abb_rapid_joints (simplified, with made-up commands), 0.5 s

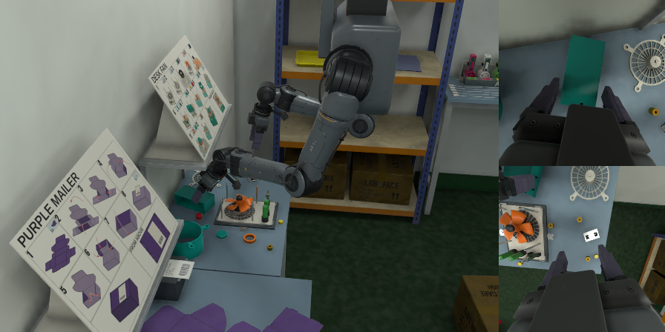R joints -20 -10 7 127 -14 -95 -13, 350 -234 186, 21 5 -98, 27 -96 1, 61. L joints 13 -1 -42 72 4 -54 18, 517 -35 62, 47 -18 -87, -36 -93 0, 83. Torso joints 600. Base. Camera 101 1527 1134, 13 -85 -51, -99 -15 0
T_ROB_R: MoveAbsJ [-19.7,-9.6,7.3,127.2,-14.1,-95.0,-12.6], v10, fine, tool0;
T_ROB_R: g_MoveTo 60.7;
T_ROB_L: MoveAbsJ [13.5,-0.5,-41.9,72.0,4.1,-54.4,18.4], v10, fine, tool0;
T_ROB_L: g_MoveTo 82.8;
Set_torso [600.1];
Set_base [0.0,0.0,0.0];

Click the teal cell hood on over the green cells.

T_ROB_L: MoveAbsJ [13.9,-1.0,-41.9,68.9,4.1,-51.9,18.4], v30, fine, tool0;
Set_base [-0.1,-0.1,0.0];
